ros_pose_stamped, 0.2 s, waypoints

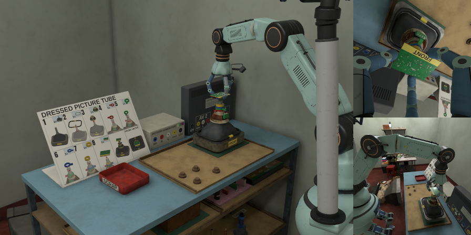R 564 -146 256, -1 0 -100, 3 100 0, 60, tips 0 -36 146, 34 19 146, -33 18 146. Base. Camera -415 1086 722, 67 -65 -35, -70 -72 0
pose: {position: {x: 0.5640, y: -0.1456, z: 0.2557}, orientation: {x: -0.016, y: -1.000, z: -0.001, w: 0.005}}
gripper: {position: 0.0596}
thumb: {thumb_x: 0.0000, thumb_y: -0.0364, thumb_z: 0.1457}
index: {index_x: 0.0344, index_y: 0.0186, index_z: 0.1462}
middle: {middle_x: -0.0334, middle_y: 0.0180, middle_z: 0.1461}
base: {forward: 0.0000, left: 0.0000, turn_left: 0.000}

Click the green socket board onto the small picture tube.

pose: {position: {x: 0.5635, y: -0.1453, z: 0.2568}, orientation: {x: -0.016, y: -1.000, z: -0.001, w: 0.005}}
gripper: {position: 0.0641}
thumb: {thumb_x: 0.0000, thumb_y: -0.0395, thumb_z: 0.1458}
index: {index_x: 0.0369, index_y: 0.0201, index_z: 0.1462}
middle: {middle_x: -0.0359, middle_y: 0.0195, middle_z: 0.1461}
